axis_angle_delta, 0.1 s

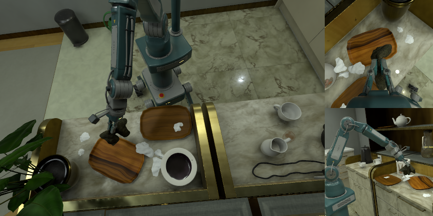R 455 -386 176, 28 -55 -79, -89 -46 1, 6. Base. Camera 734 -227 802, -40 10 -91, 40 91 -8

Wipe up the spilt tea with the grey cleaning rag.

position: -3.8 -2.1 -2.0; rotation: 0.01 0.02 -1.00 3.0; gripper: 0.7
base: 0.0 0.0 0.0
